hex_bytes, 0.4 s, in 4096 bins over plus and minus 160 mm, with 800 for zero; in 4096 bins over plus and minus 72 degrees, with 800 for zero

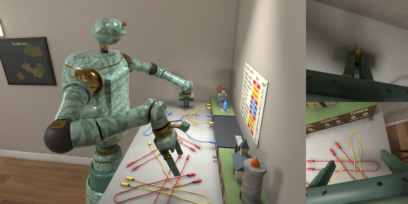R 68 469 609, 37 93 -8, -21 0 -98, 110. L 239 626 1519, 6 91 42, 99 1 -16, 11. Base. Camera 641, -2 36 93, 100 5 0

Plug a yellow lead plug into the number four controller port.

80080080080080080000071E87849D78E8008EEFFF800800800
